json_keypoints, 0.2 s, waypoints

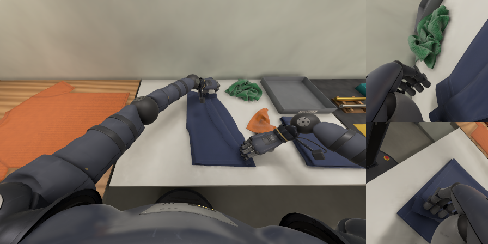R 352 -288 26, -1 0 -100, -33 95 1, 60, tips 14 10 124, 21 84 125, 4 85 125, -12 85 122, -28 87 109. L 752 -106 35, 47 -8 -88, -31 92 -26, 58, tips 15 -11 124, 21 -84 125, 4 -84 125, -13 -84 122, -28 -87 109. Base. Head 6 54. Camera 123 7 562, 58 6 -81, 10 -100 0
{"right": {"points": [353.2, -288.1, 146.2, 365.4, -325.4, 26.0, 339.3, -250.0, 26.4], "thumb": [14.4, 9.8, 124.4], "index": [20.8, 84.5, 125.3], "middle": [3.9, 84.6, 125.3], "ring": [-12.3, 84.8, 121.6], "little": [-27.7, 86.7, 109.3]}, "left": {"points": [695.5, -95.6, 140.0, 740.2, -70.0, 24.8, 764.4, -141.3, 44.7], "thumb": [15.4, -11.1, 124.2], "index": [21.2, -83.8, 125.1], "middle": [4.1, -84.0, 125.2], "ring": [-12.9, -84.3, 121.6], "little": [-27.9, -87.4, 109.5]}, "base": [0.0, 0.0, 0.000], "head": [0.099, 0.948]}

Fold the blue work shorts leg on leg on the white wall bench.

{"right": {"points": [355.1, -295.1, 146.0, 367.2, -332.6, 25.8, 341.1, -256.9, 26.2], "thumb": [14.5, 9.5, 124.3], "index": [20.8, 84.6, 125.3], "middle": [3.9, 84.7, 125.4], "ring": [-12.3, 85.2, 121.6], "little": [-27.5, 86.9, 109.3]}, "left": {"points": [694.1, -96.6, 141.7, 740.5, -76.4, 26.1, 763.7, -146.8, 49.3], "thumb": [15.4, -11.1, 125.2], "index": [21.2, -84.0, 125.1], "middle": [4.1, -84.2, 125.3], "ring": [-12.9, -84.5, 121.6], "little": [-27.8, -86.6, 109.5]}}
